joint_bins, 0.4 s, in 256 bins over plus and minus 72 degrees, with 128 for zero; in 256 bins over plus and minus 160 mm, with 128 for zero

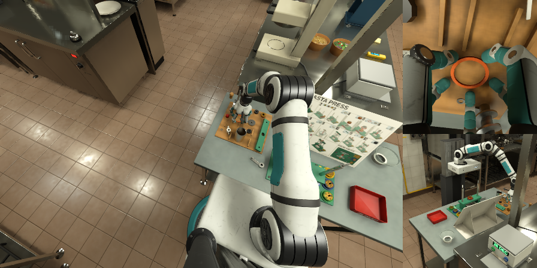R joints -22 62 77 0 40 -27, 641 231 23, 0 0 -100, 66 75 0, 64, tips 0 -40 147, 38 -13 146, 23 32 147, -23 33 146, -38 -13 146. Torso joints 722. Base. Camera 2 215 889, 43 19 -88, 41 -91 0

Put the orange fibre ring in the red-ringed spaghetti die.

128 128 128 128 128 128 78 128 133 128 125 129 128 126 125 128 130 125 128 131 129 128 128 128 128 128
